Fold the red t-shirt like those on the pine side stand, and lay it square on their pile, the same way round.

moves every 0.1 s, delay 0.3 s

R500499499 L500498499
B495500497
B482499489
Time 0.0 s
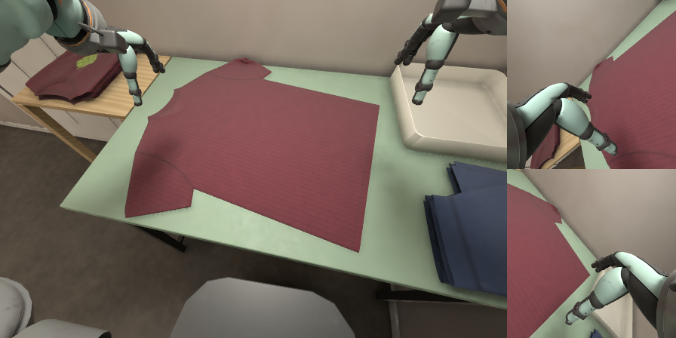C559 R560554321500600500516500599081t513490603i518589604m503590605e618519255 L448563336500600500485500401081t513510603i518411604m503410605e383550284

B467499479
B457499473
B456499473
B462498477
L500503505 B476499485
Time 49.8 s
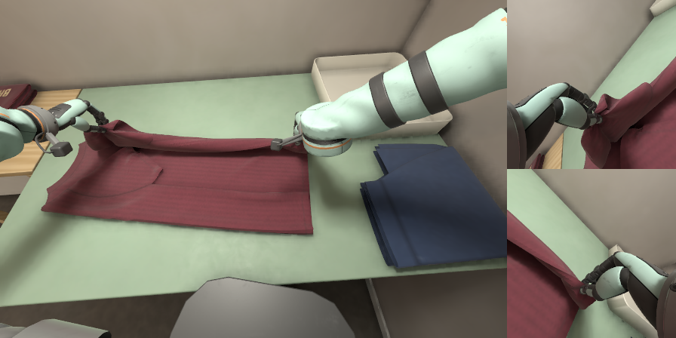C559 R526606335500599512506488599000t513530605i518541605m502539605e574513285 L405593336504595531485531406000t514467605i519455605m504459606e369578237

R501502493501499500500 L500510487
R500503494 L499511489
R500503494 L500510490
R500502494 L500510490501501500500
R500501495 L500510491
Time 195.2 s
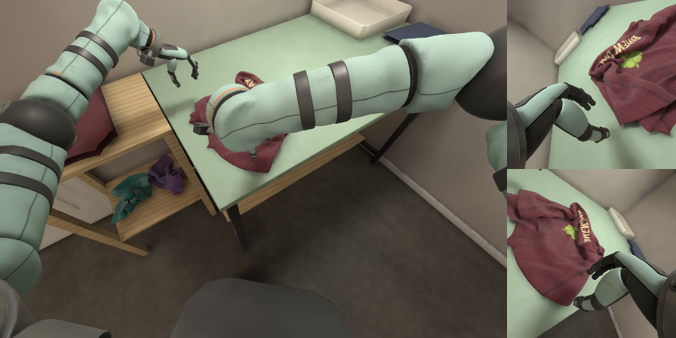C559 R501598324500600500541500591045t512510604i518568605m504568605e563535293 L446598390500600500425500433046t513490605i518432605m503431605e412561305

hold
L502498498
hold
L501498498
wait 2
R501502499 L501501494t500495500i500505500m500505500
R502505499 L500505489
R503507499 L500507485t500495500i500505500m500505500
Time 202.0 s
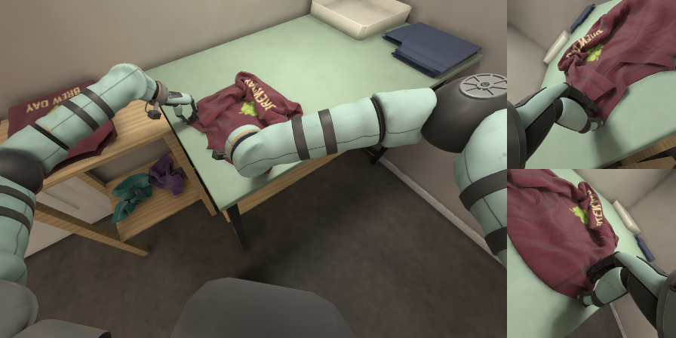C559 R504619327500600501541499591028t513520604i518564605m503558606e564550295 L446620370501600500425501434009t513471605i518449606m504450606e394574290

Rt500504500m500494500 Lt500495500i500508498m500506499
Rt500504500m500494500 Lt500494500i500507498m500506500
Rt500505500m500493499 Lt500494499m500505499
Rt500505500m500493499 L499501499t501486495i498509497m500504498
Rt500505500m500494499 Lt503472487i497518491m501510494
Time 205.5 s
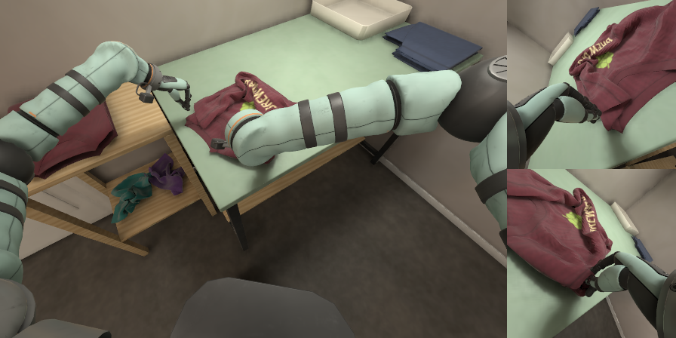C559 R505611327500600500542500591000t514548601i517558605m505529599e566544294 L446608371501600500425501433000t511460604i518457606m503460605e394568292

R503491501502500499500 L502487505t501502500i500502500
R503492501502501499500 L502489504501500499500t500503500m500498501
R502494500502501499500 L502491503502500498500t500501500i500501500m499499501
L501494501t500500499
R500498499
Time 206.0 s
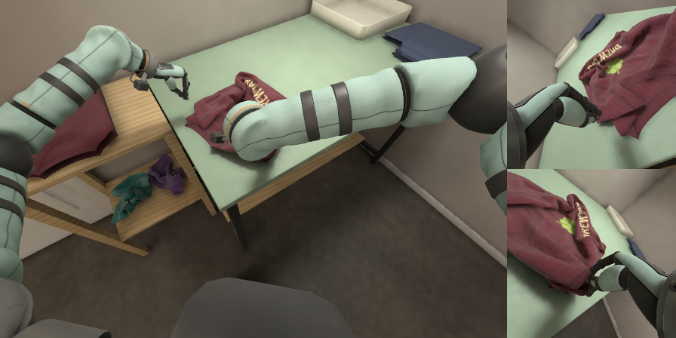C559 R506606328502600504542496591000t513549600i518558605m505529600e566540294 L446601375503600503426505433000t511460603i518458606m503460605e395566294

Lt500501500i500501500
hold
Lt500501500i501500500
L501499498500497500500t500507501i501495501m499493501
L501500497500494500500t499519502i501484502m499482502
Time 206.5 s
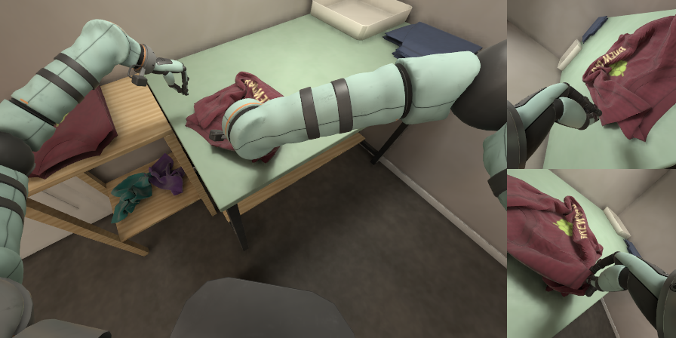C559 R507605329503600505543494590000t513549600i518558605m505529600e566539294 L446599376505600505426507434000t511461602i519458606m502460605e396566294

L501501496499492501500t499526501i502476502m499476502
L501502496499492501500t500521500i500481500m501486500
L501501496500491500500t501512500i499489499m501490499
L501501495500490500500i498497498m501495499
L501502495500489501500
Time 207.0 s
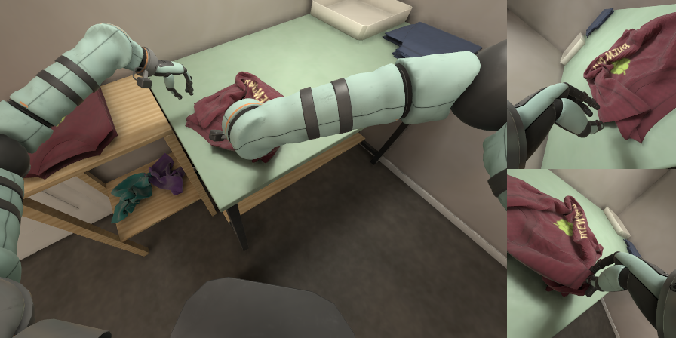C559 R507605329503600505543494590000t513549600i518558605m505529600e565539294 L447600375504600504432506427027t510480604i521440608m501441607e394565293

L502503495500488501500t501500500i499500499
L502503495500488500500m501500500
L501503495499488500500i499500500
L501503495499487501500t501499501i499501500
L502502495499487501500
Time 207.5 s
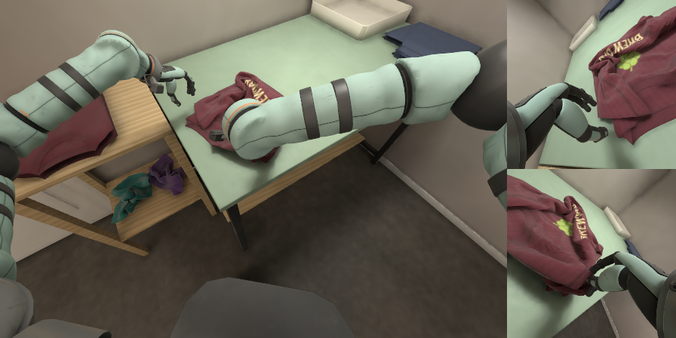C559 R507605329503600505543494590000t513549600i518558605m505529600e565539294 L447602373503600505449505414041t512488604i519434606m502434606e392565291

L502502494499487500500
L501503494500486500500t500499500
L501504495500486501500
L502503495499486501500
L502503495499487500500
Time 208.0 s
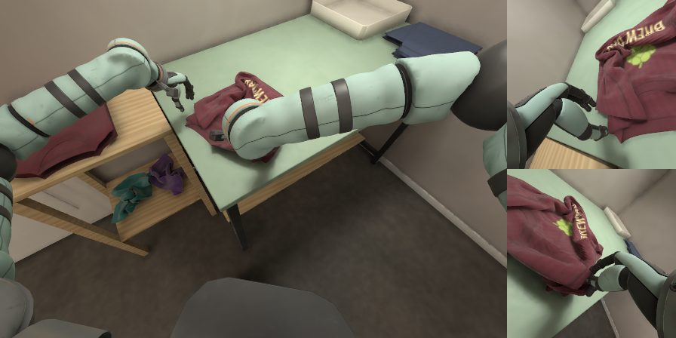C559 R506605329503600505543494590000t513549600i518558605m505529600e565539294 L447604371501600503472504404040t513487605i518435606m503434606e391564291

L502503495499487500500
L501503495499487500500
L501502495500487500500
L501502495500488500500
L501502495499489500500
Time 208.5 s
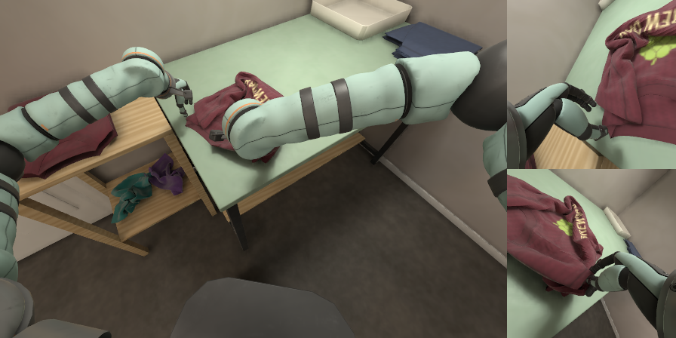C559 R506605329503600505543494590000t513549600i518558605m505529600e565539294 L447607369500600502498502400039t513486605i518435606m503434606e393566292

L502502495499489500500
L502502496499489501500
L501502496500490501500
L501501496500492500500
L501501496500493500500
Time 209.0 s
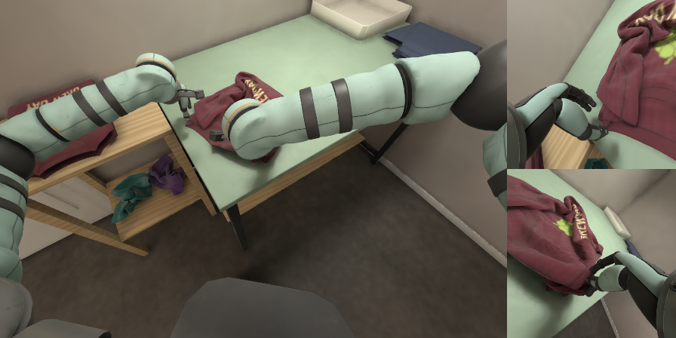C559 R506605329503600505543494590000t513549600i518558605m505529600e565539294 L448610367500600501521501402039t513486605i518435606m503434606e395567293

L501500497500493500500
L501499498
hold
hold
hold
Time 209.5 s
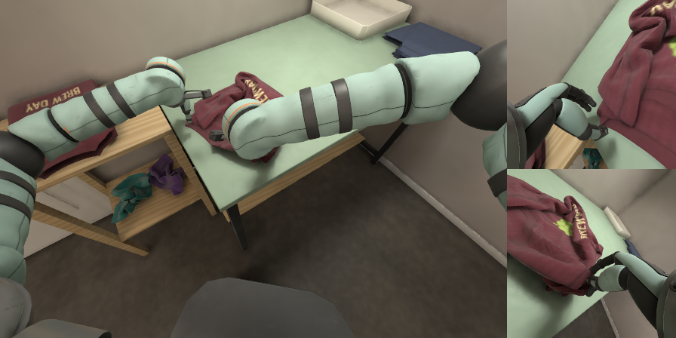C559 R506605329503600505543494590000t513549600i518558605m505529600e565539294 L448611365500600500535500406039t513486605i518435606m503434606e398568295

L501501499499495500500
L502504500499490500500
L503506501500491500500
L503508500500493500500
L501509499
L500509498
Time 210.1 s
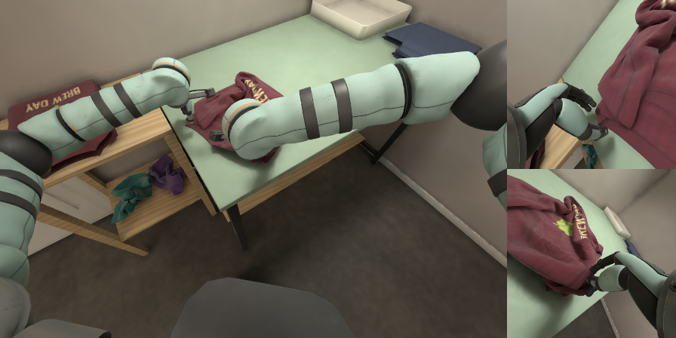C559 R506605329503600505543494590000t513549600i518558605m505529600e565539294 L448613366500600499544499410039t513486605i518435606m503434606e400569296

L501508498
L501506499
L501503499
hold
hold
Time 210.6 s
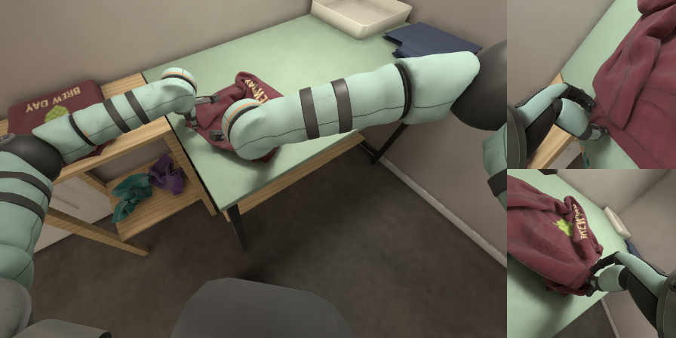C559 R506605329503600505543494590000t513549600i518558605m505529600e565539294 L449619366500600499548499412039t513486605i518435606m503434606e402572297

L500499499
L500500499500499500500
hold
hold
L501500499m500501499
L501501499
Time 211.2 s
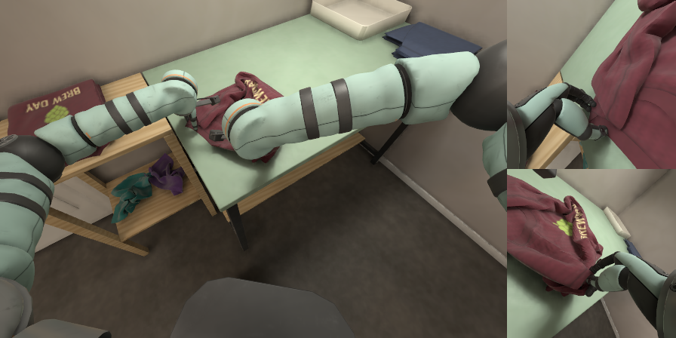C559 R506605329503600505543494590000t513549600i518558605m505529600e565539294 L448619366500600500548499413039t513486605i518435605m503434606e402572297

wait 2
Li500499499
hold
L500501498
R501498499
Li500500501
Lm500499501
hold
Li500500501
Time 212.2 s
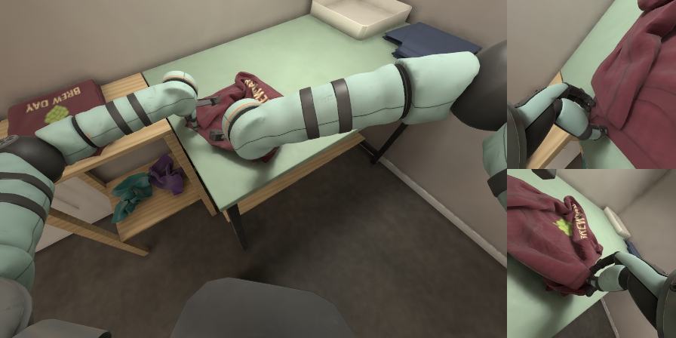C559 R506605329503600505543494590000t513549600i518558605m505529600e565539294 L448620366500600500549500413039t513486604i518435605m503435605e402573297

hold
Lt500497500i500502500m500503500
Lt500495500i500505500m500506500
Li500505500
Lt500496500i500505500m500506500
Lt500496500i500506500m500506500
Lt500496500m500506500
Lt500496500i500506500m500506500
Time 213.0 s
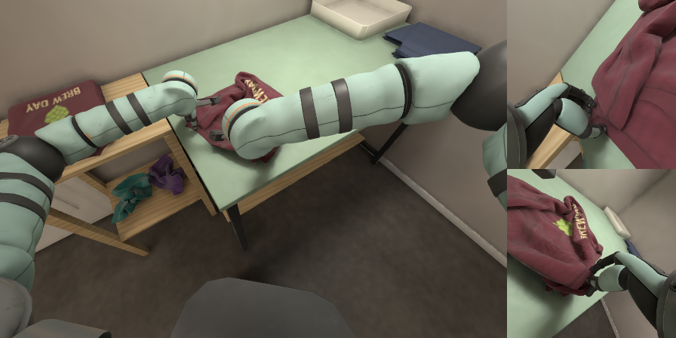C559 R506605329503600505543494590000t513549600i518558605m505529600e565539294 L448620366500600500549500413031t513482605i518437606m503440606e402573297

Lt500496500i500507500m500506500
Lt500496500i500502499m500506499
Lt500496500m500506499
Lt500495500m500506499
Lt500495500i499501500m500505500
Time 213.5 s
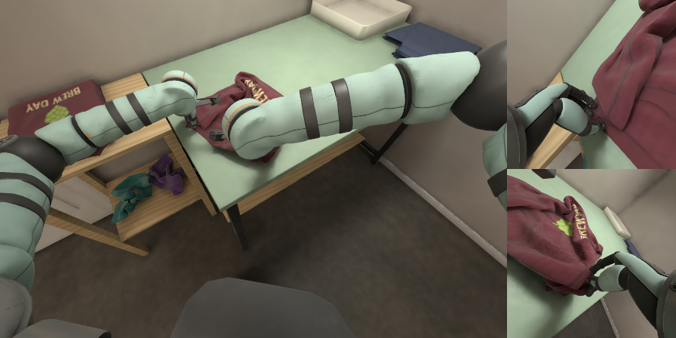C559 R506605329503600505543494590000t513549600i518558605m505529600e565539294 L448620366500600500549500413021t513477605i518439606m503447606e402573297

Lt500495500i499500500m500505500
Lt500495500m500505500
Lt500495500m500505500
Lt500495500m500505500
L501502498t500495500
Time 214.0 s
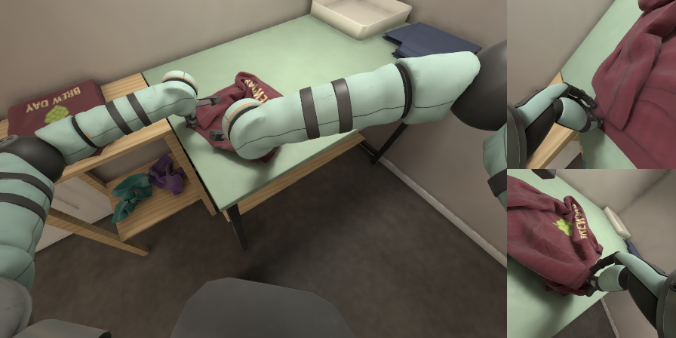C559 R506605329503600505543494590000t513549600i518558605m505529600e565539294 L448620366500600500549500413011t513471605i518439605m503455605e402573297

Lt500495500
Lt500494499i500499500
Lt500493498i500504500m501505498
Lt501482492i500512498m501509496
Lt503473485i500519495m501512493
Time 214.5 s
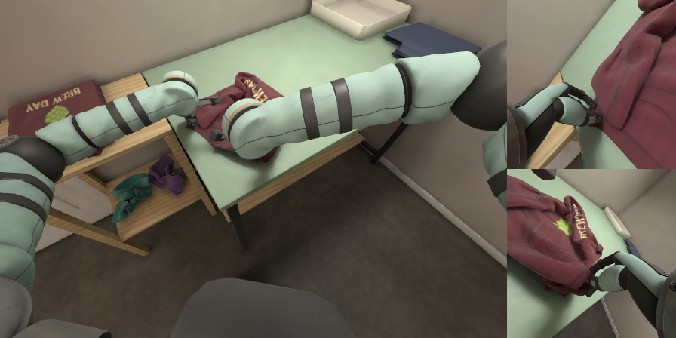C559 R506605329503600505543494590000t513549600i518558605m505529600e565539294 L448620366500600500549500413002t513464605i517439605m503459606e402573297

L501501498t503474484i500519494m501511493
Lt503478486
hold
Lm500503498
hold
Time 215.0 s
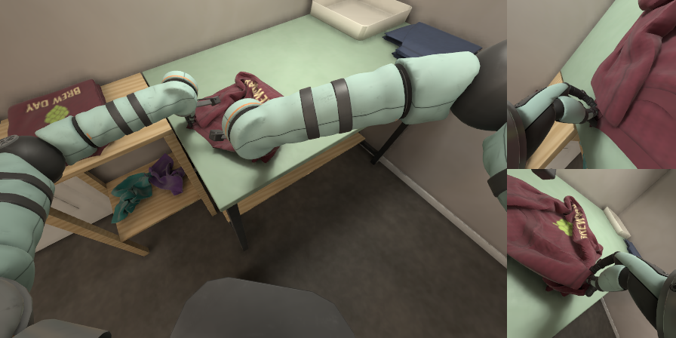C559 R506605329503600505543494590000t513549600i518558605m505529600e565539294 L448620366500600500549500413000t514453601i518442605m504469601e402573297

L501501499t503486491i498514495
hold
hold
L501496499
L502493499500501500500
L502490499500502501500
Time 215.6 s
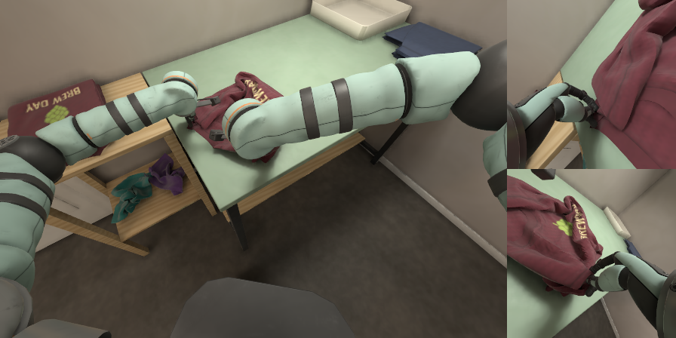C559 R507605329503600505543494590000t513549600i518558605m505529600e565539294 L448620366500600500549500413000t513447598i519447604m504470601e402573297

L501486500
L501484501500501500500
L502483501501502500500
L502484502500502500500
L501484503500502500500t503490493i498511496m500497500
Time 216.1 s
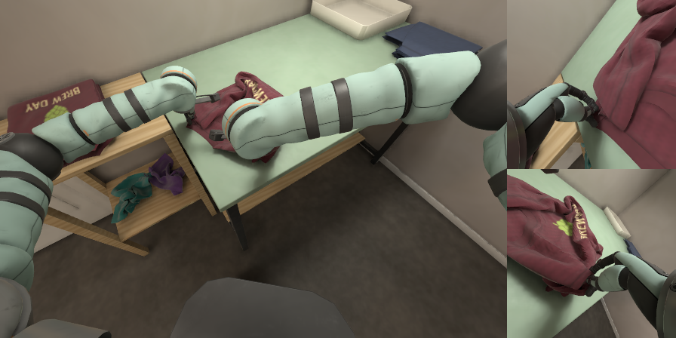C559 R506605329503600505543494590000t513549600i518558605m505529600e565539293 L449617366499600499547500412000t513447598i519447604m504470601e402571297

L501483503500503500500t502497497i499506499m499495501
L502483503500503500500t501505500i499501500m499493502
L502483504500502500500t500512504i500496502m499491504
L502484504500503500500t500512504i500495502
L502486504500503500500i500496501
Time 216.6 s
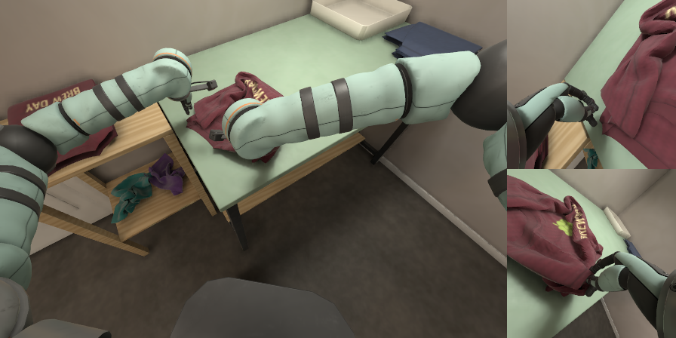C559 R506605329503600505543494590000t513549600i518558605m505529600e565539293 L449608368500600500543500410000t513447598i519446604m504468600e402567298

L502487504500503500500t498506502i500499500
L502488504
L501490503501502500500t498508502i500504500m500497501
L501494501t498507502i500507500
Li499507500
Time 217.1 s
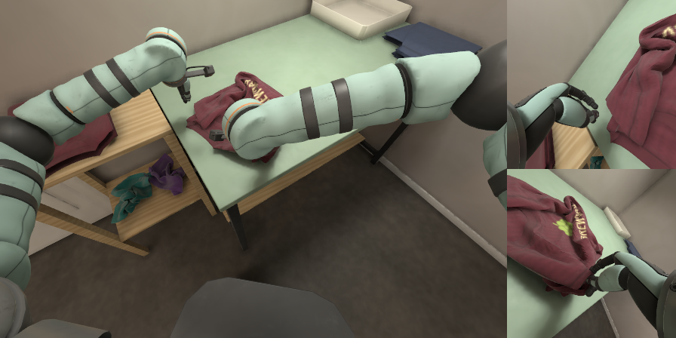C559 R506605329503600505543494590000t513549600i518558605m505529600e565539294 L450601371500600499538499408000t514457601i519441606m503461603e403564300

Li499508500
Li500508500
Lt498510501i500501499m500491500
L503499498500499500500t498515501i500493499m499486501
L506501498t499518501i500485500m500484501
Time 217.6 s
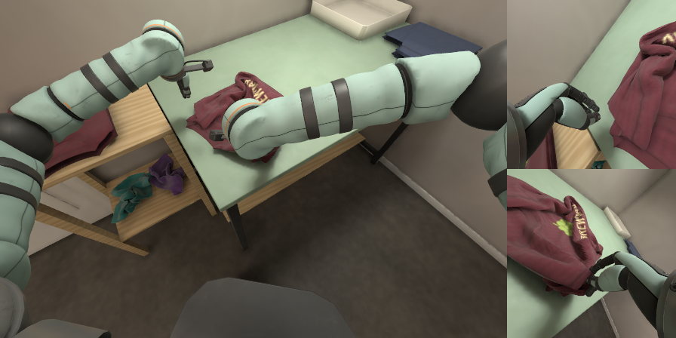C559 R506605329503600505543494590000t513549600i518558605m505529600e565539294 L450599372500600500536500407000t513462602i518449606m503459604e403563300

L508502498501498501500t500518501i500483500m500484501
L509503498501497501500t500516500i500485499m500485500
L510503498501497500500i500491499m500489500
L510504498501497500500t501505500
L511504497501497501500
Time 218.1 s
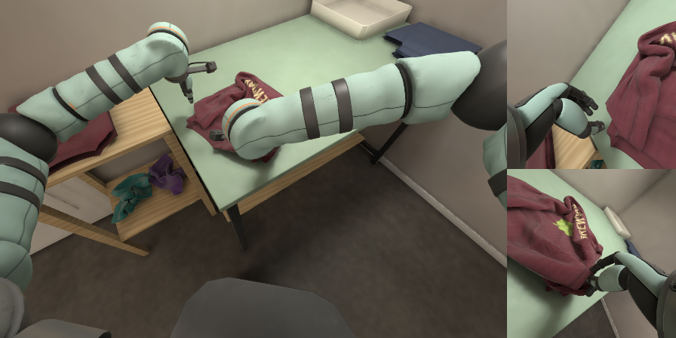C559 R507605329503600505543494590000t513549600i518558605m505529600e565539294 L452600372499600500538501408027t512480604i518440606m503442605e405564301

L511504497501497501500
L512505497501497500500
L511504498501497500500
L511504498501497501500
L511504497501497501500
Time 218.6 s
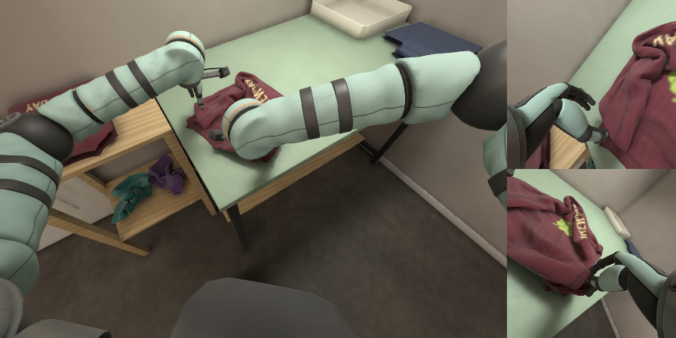C559 R506605329503600505543494590000t513549600i518558605m505529600e565539294 L457603372498600502544503410047t512490604i518431605m503431605e409566303

L510503497501497500500
L509503498501498500500
L508502498501498501500
L507501498
L504500498500499500500
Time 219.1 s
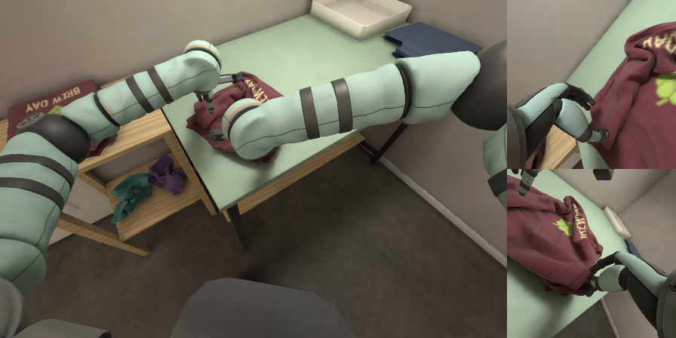C559 R506605329503600505543494590000t513549600i518558605m505529600e565539293 L463606371498600504549504413047t512490604i518431605m503431605e414568304

hold
hold
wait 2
L501502499
L501506499
L501508499
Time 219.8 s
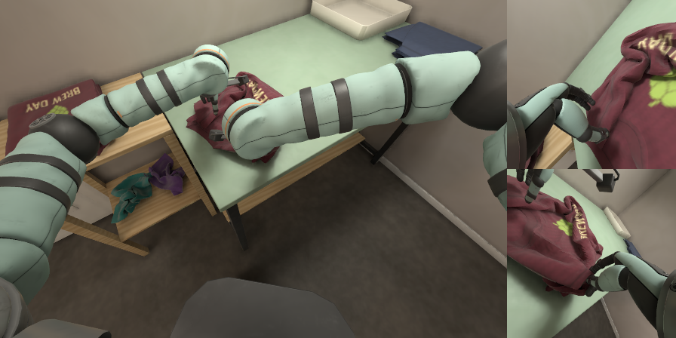C559 R506605329503600505543494590000t513549600i518558605m505529600e565539294 L465608371497600504551505414047t512490604i518431605m503431605e417569305

L501509500
L500511500
L500511499
L501508499
L501506499501500500500
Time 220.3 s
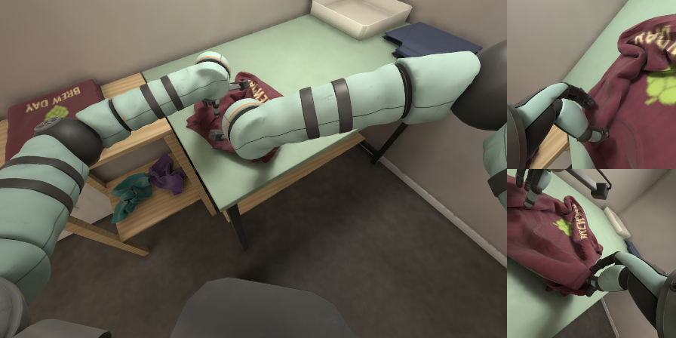C559 R506605329503600505543494590000t513549600i518558605m505529600e565539294 L466612371497600504551505414047t512490604i518431605m503431605e418571305

L501503499
hold
hold
Lt500496500i500503500m500502500
Lt500494500i500505500m500505500
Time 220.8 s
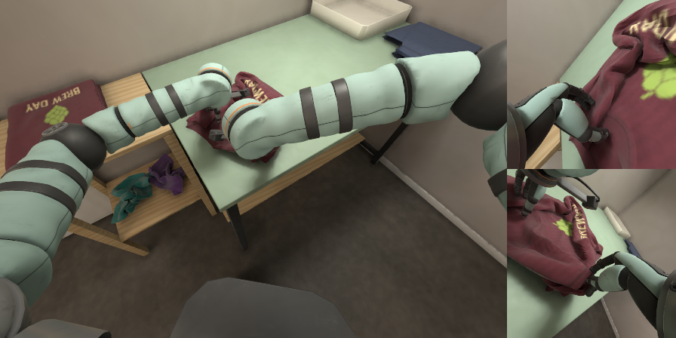C559 R506605329503600505543494590000t513549600i518558605m505529600e565539294 L466617371497600505551505414047t512490604i518431605m503431605e418574304

Li500505500
Lt500496500i500505500m500505500
Lt500496500i500505500m500504500
Lm500504500
Lt500496500i500504500m500504500
Li500504500m500504500
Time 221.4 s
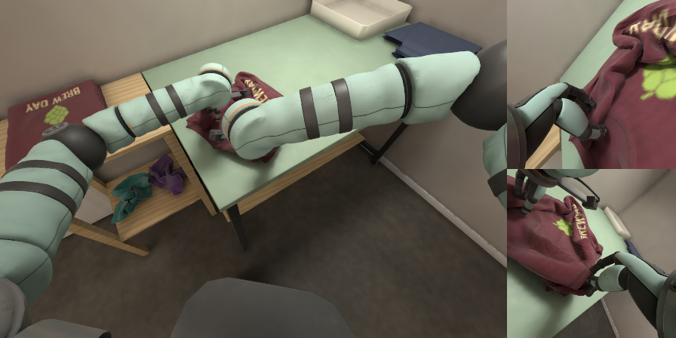C559 R506605329503600505543494590000t513549600i518558605m505529600e565539294 L466617372497600505551505414035t513484604i518437605m503437605e418574304

Lt500496500i500504500m500504500
Lt500496500i500504500m500504500
Lt500496500i500504500m500504500
Lt500496500i500504500m500504500
Lt500496500i500504500m500504500
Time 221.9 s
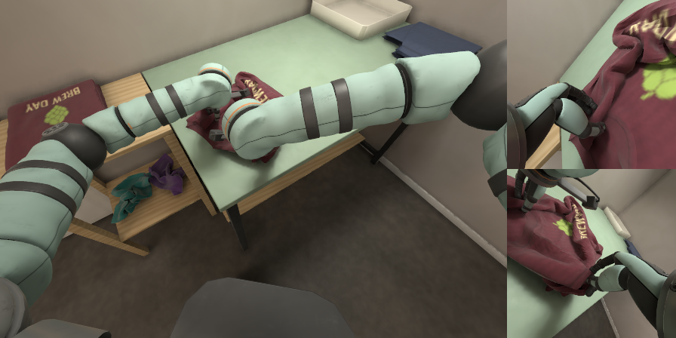C559 R506605329503600505543494590000t513549600i518558605m505529600e565539294 L466617372497600505551505414024t513480604i518443605m503443605e418574304

Lt500496500i500505500m500504500
Lt500496500i500505500m500505500
Lt500496500i500505500m500505500
Lt500496500i500505500m500505500
Lt500496500i500506500m500505500
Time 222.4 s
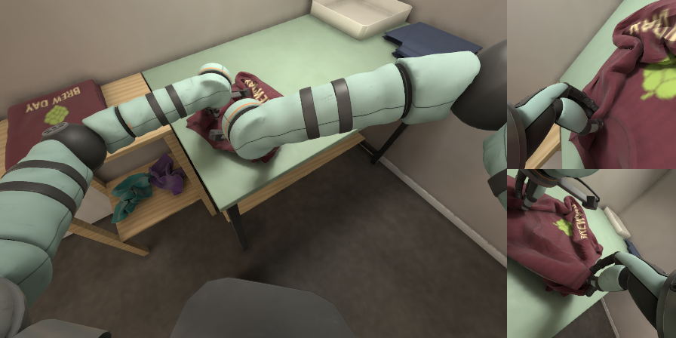C559 R506605329503600505543494590000t513549600i518558605m505529600e565539294 L466617372497600505551505414013t513474604i518448605m503449605e418574304

Lt500495500i500506500m500505500
Lt500495500i500507499m500505500
Lt500494500i500507498m500506500
Lt500495499i499507498m500507499
Lt501489497i499507498m501505498
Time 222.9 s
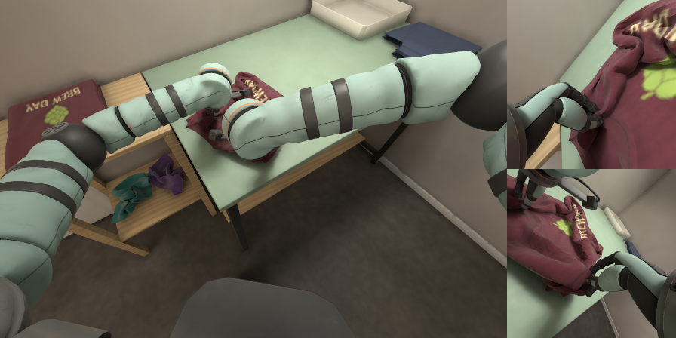C559 R506605329503600505543494590000t513549600i518558605m505529600e565539294 L466617372497600505551505414003t513470605i518454606m503455606e418574304

Lt502475490i497515493m501509494
Lt504464482i497522488m502512492
Lt505463480i496523487m502514492
hold
hold
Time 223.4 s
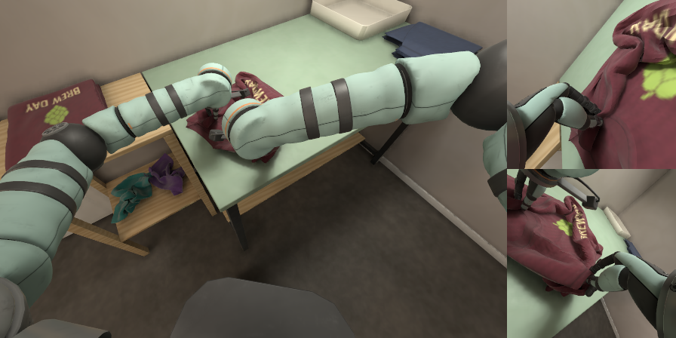C559 R506605329503600505543494590000t513549600i518558605m505529600e565539294 L466617372497600505551505414000t513470606i519458605m502457606e418574304

Lt505464481
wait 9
L500495499
L500491499
L499488500
L498487501
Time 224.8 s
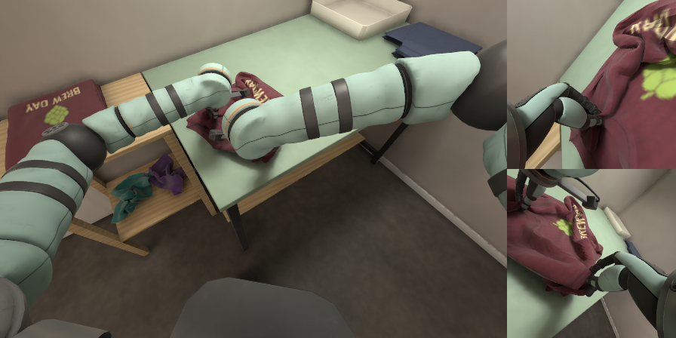C559 R506605329503600505543494590000t513549600i518558605m505529600e565539294 L466617372497600505551505414000t513469605i518458605m503459606e418574304

L498487502
L498487503
L497487504500501500500
L496487505e499491502
L495487506500501500500
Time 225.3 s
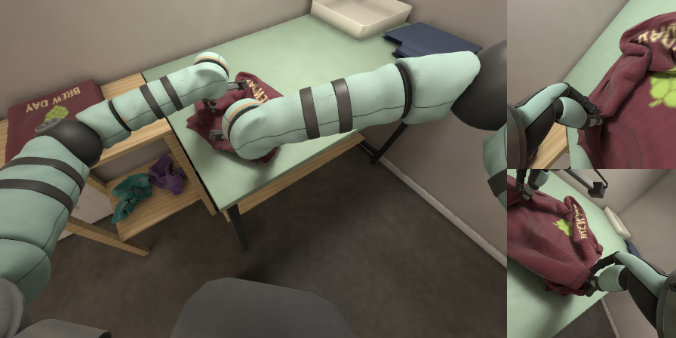C559 R506605329503600505543494590000t513549600i518558605m505529600e565539294 L464611373497600505551505414000t513469605i518458605m503459606e418571305

L495488506500502500500
L495490506500502500500
L495491507500502500500
L496492507
L497493505501501500500
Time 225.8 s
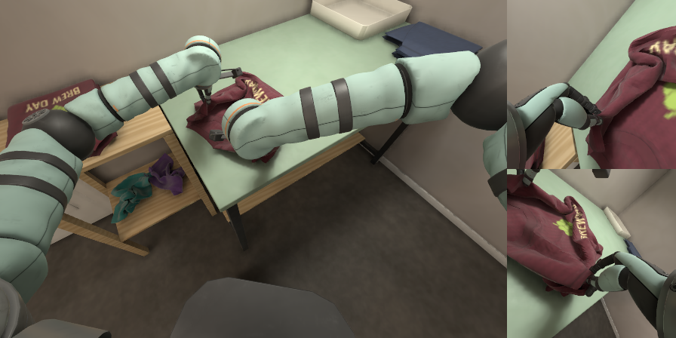C559 R506605329503600505543494590000t513549600i518558605m505529600e565539293 L462605377497600504549505413000t513469605i518458605m503459606e416567305

L499495502
hold
hold
hold
hold
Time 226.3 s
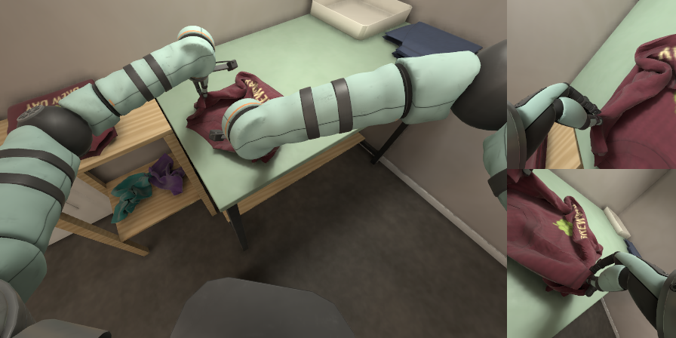C559 R506605329503600505543494590000t513549600i518558605m505529600e565539293 L460603380498600505547505412000t513469605i518458605m503459606e416565306

hold
L500499498
hold
L501498498
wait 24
R501493498 L499493500500501500500
R501488498 L497487502501502500500
R501485497 L496484503502502501500
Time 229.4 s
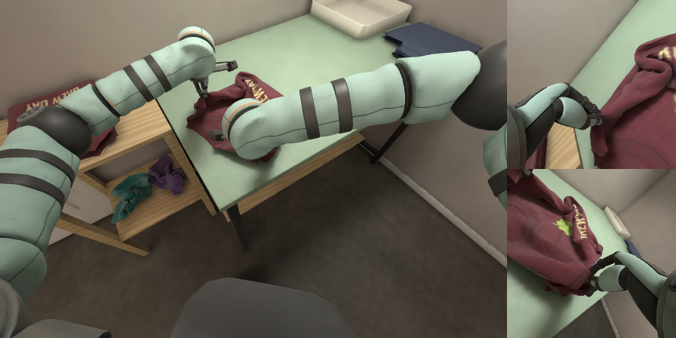C559 R506605329503600505543494590000t513549600i518558605m505529600e565539293 L460603380498600505547505412000t513469605i518458605m503459606e416566306

R501483496501499500500 L495482504502502501500
R502481496 L493481505502502501500
R502480496 L493480506502502501500
R502480496 L492480507503503502500
R502480495 L491481508503504502500
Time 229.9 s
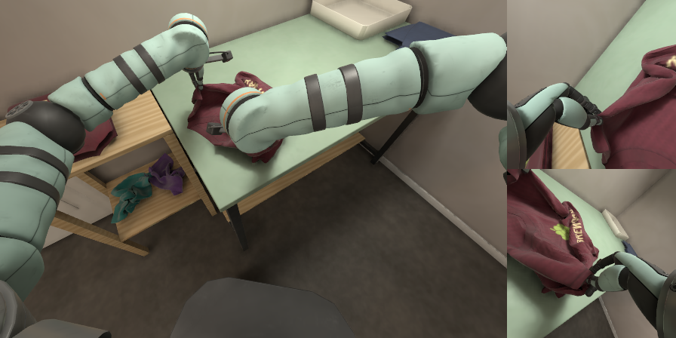C559 R507598328503600506542493590000t513549600i518558605m505529600e566534293 L457596382497600507544508410000t513469605i518458605m503459606e415563306

R502481495501500500500 L490482509503504501500
R502482494 L490483509503504501500
R502482494 L489484510503505501500
R503484494 L489485510503505501500
R503486494501500499500 L490486510503505501500
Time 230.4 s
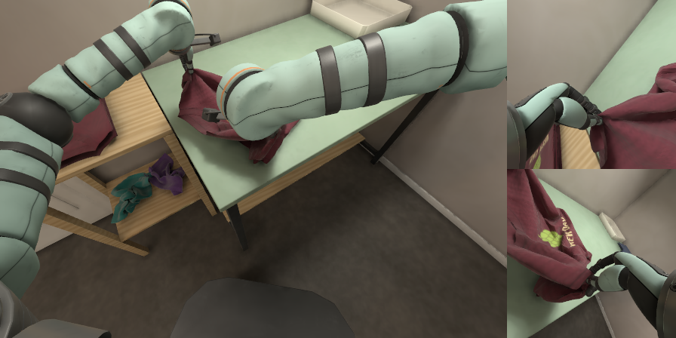C559 R507588326503600507542493590000t513549600i518558605m505529600e568527291 L452587388495599512537513408000t513469605i518458605m503459606e413559305

R503487495 L490488510504505501500
R503489495 L491490508503504501500
R502491496 L492492506502503501500
R501495497 L497494503
hold
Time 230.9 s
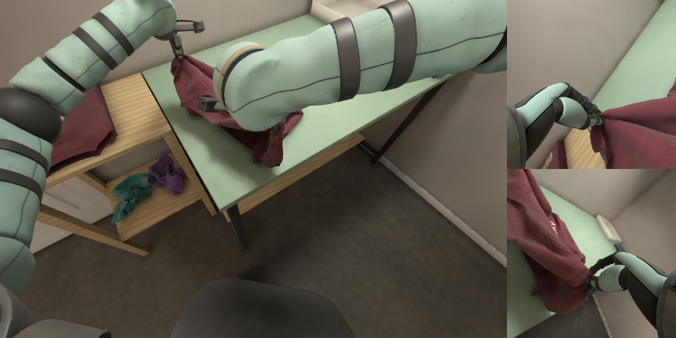C559 R509581324503600508542491590000t513549600i518558605m505529600e569520289 L446580394495598518528519406000t513469605i518458605m503459606e410556305

R501498498 L501498499501500500500
hold
hold
hold
R501499499 B503497500
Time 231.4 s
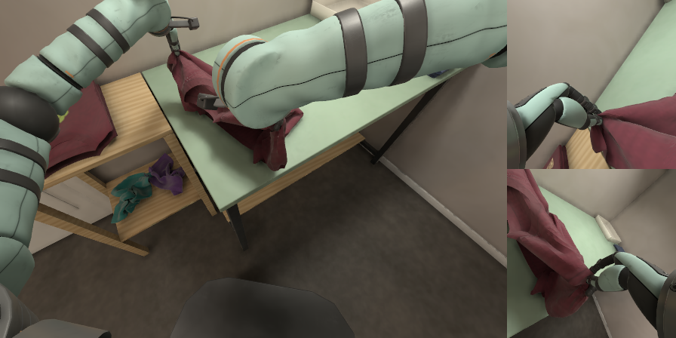C559 R509579323504600508542491590000t513549600i518558605m505529600e569518288 L444579396494598520526521406000t513469605i518458605m503459606e410555305

B509493500
B516487500
B523481500
B529476500
B535472500
